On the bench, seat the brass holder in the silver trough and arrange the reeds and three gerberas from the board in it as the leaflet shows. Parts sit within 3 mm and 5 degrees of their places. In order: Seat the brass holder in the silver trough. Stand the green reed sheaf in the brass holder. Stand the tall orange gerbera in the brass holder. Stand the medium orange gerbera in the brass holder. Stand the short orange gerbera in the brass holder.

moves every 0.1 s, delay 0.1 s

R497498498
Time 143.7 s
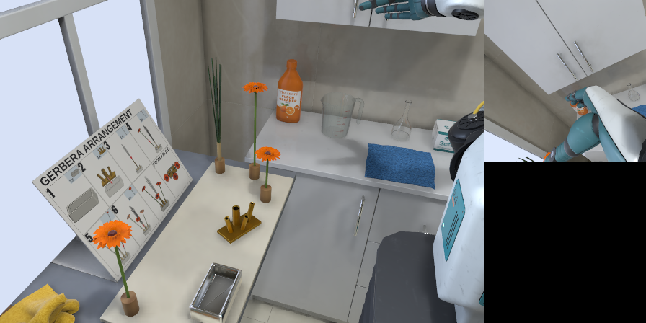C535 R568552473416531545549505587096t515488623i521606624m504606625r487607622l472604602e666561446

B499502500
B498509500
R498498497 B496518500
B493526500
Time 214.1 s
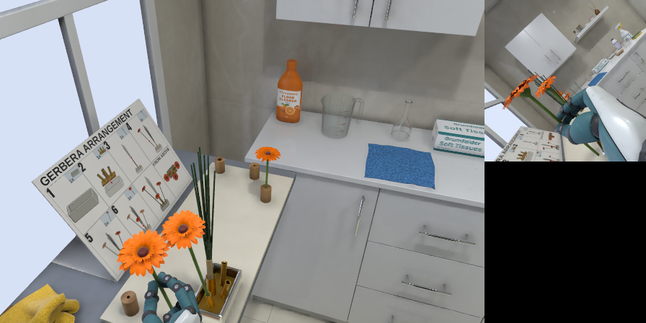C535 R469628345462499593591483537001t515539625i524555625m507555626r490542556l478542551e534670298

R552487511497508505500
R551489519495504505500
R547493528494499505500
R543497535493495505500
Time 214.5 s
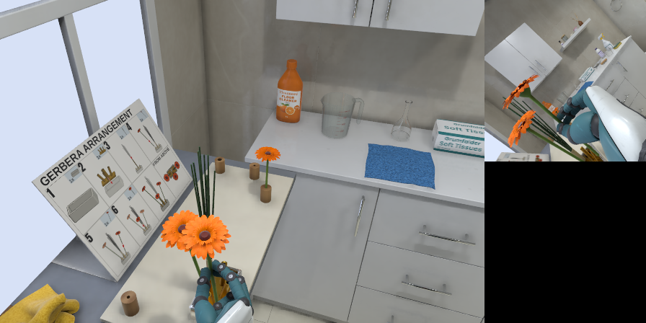C535 R490624350469502595595491531001t515539625i524555625m507555626r490542556l478542551e539679300

R539501542492491505500
R532504546491489505500
R524506548490487504500
R517508547490486503500
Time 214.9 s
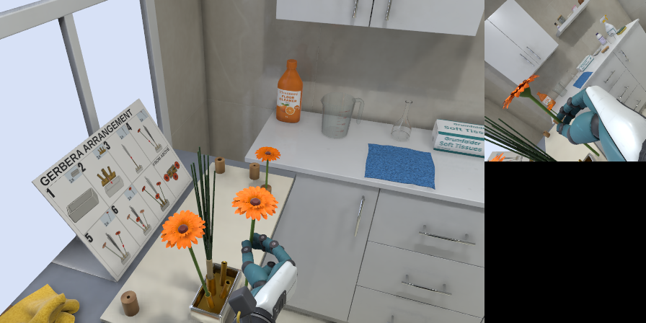C535 R504626368457511589590502543001t515539625i524555625m507555626r490542556l478542551e544687311

R509509543491485502500
R503509540492485502500
R497509537492486502500
R493509535492487501500
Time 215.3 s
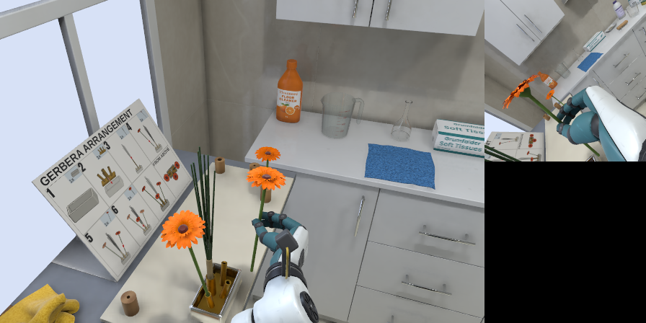C535 R506630385439520576579511560001t515539625i524555625m507555626r490542556l478542551e549689329

R488508531492488501500
R484507528492488501500
R481505524492490501500
R480503519493492502500
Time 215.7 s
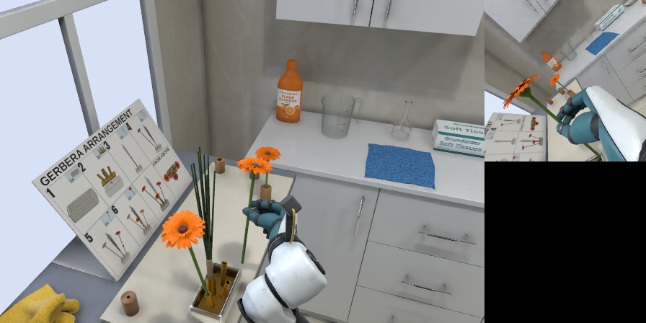C535 R499635398427527563568520571001t515539625i524555625m507555626r490542556l478542551e554687343

R482501513495494502500
R486500508496495501500
R492499504
hold
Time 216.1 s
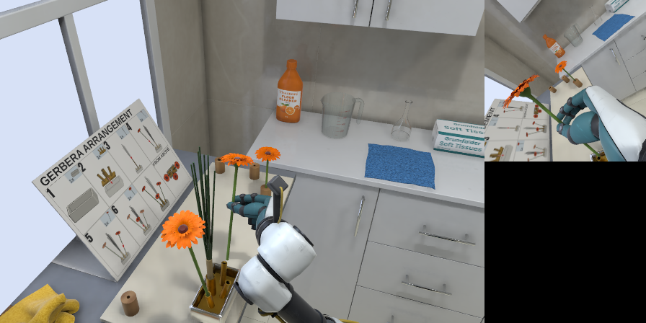C535 R492637403422530554562527574001t515539625i524555625m507555626r490542556l478542551e553684347

hold
hold
R501499498501500500500
R501501497502500500500
R501503496502500501500
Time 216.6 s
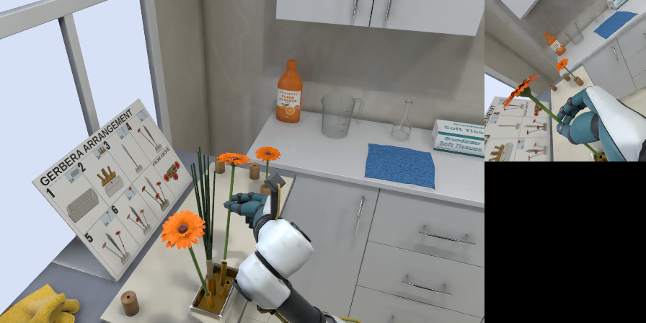C535 R492637403422529555562526574001t515539625i524555625m507555626r490542556l478542551e554685347

R500504497502500501500
R500504497
R500504497
R501504497
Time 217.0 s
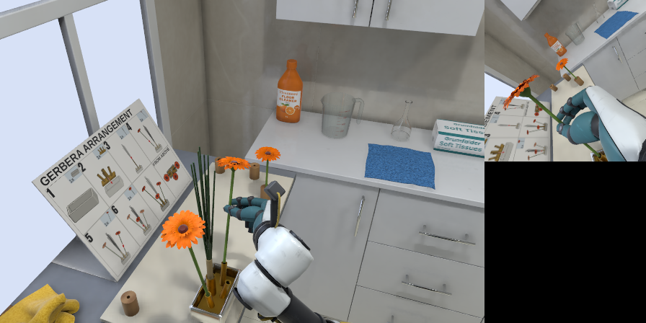C535 R491639402421528555561525575001t515539625i524555625m507555626r490542556l478542551e555687346

R501504497
R500503497
R500503497
R500504497
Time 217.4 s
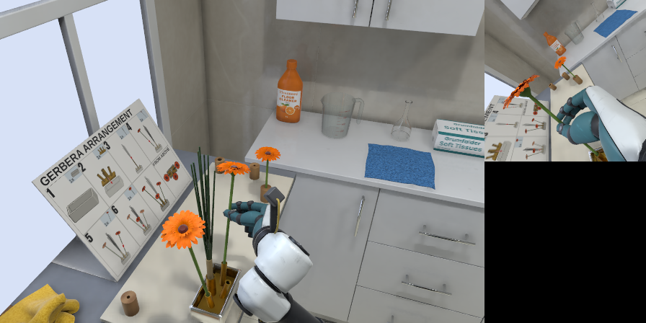C535 R491641401421528555561525575001t515539625i524555625m507555626r490542556l478542551e556688345

R501504497
R501504497t502512496m499492496r500501500
R500504497
R500504497
